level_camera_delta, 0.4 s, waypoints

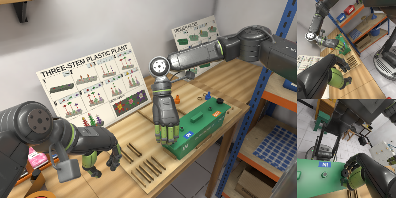R 69 498 471, 0 100 -1, 20 -1 -98, 34, tips 15 22 124, 21 71 125, 4 71 125, -13 72 122, -27 74 110. L -102 413 284, 1 100 0, -73 0 -68, 20, tips 15 -30 124, 24 -64 126, 6 -65 126, -10 -40 66, -21 -39 60. Base. Camera 614, 0 60 80, 100 0 0

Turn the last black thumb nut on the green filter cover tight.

R499503501501391500500t500499500i500500500m500500500r500499500l500500500 L500500499500500500499t500500500i500501500m500500500r500500500l500500500 B500500500
